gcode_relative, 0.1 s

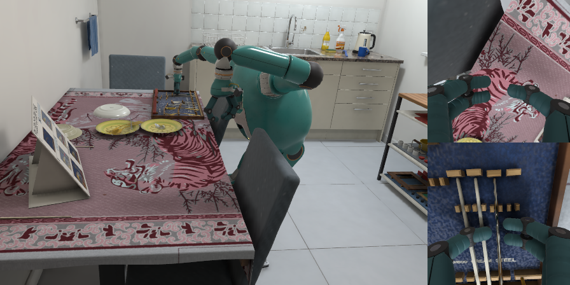R 249 -824 14, 1 -1 -100, -18 -98 1, 15, tips 0 -18 130, 12 14 131, -12 14 130. L 401 498 288, 0 0 -100, 94 34 0, 21, tips 0 20 130, 12 -18 130, -12 -18 130. Base. Camera 805 1587 690, -31 -87 -38, -95 31 6

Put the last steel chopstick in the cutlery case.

T1 G91 G1 X0.0 Y0.0 Z0.0 A0.0 B0.0 C0.0 S12.4
T2 G91 G1 X0.0 Y0.0 Z0.0 A0.0 B0.0 C0.0 S21.5
